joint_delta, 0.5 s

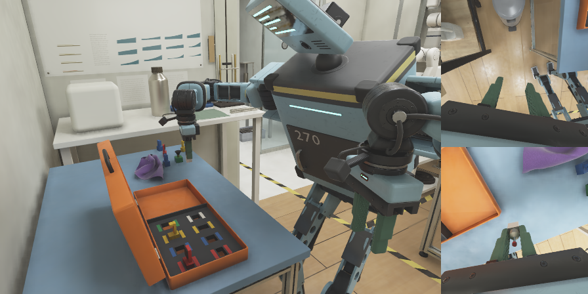R joints 91 83 -62 129 89 -94 67, 368 -385 919, -1 0 -100, -38 -92 1, 20. L joints 129 65 -88 121 100 -98 27, 421 302 998, 0 0 -100, -50 -87 0, 44. Torso joints 396. Base. Camera 832 461 1293, -55 -76 -34, -80 59 -3

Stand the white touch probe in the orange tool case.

R566274454446463433598492 L499500499500499501499500 B500500500
